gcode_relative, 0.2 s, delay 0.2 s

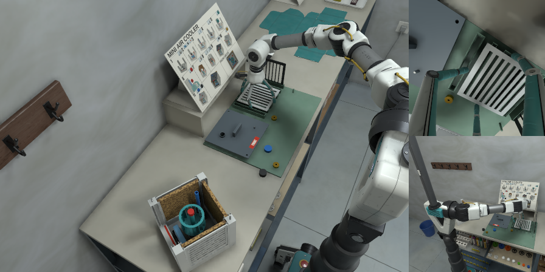R 575 -495 40, 0 3 -100, -2 -100 -3, 140, tips 0 -30 200, 87 50 198, -86 49 199. Base. Camera 148 586 1217, 36 -52 -78, -87 -49 -7

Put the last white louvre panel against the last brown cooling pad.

G91 G1 X0.0 Y0.0 Z0.0 A0.0 B0.0 C0.0 S121.9
M100 (thumb) 0.0 4.3 -1.8
M100 (index) -5.2 -0.7 0.2
M100 (middle) 3.0 -0.2 0.1
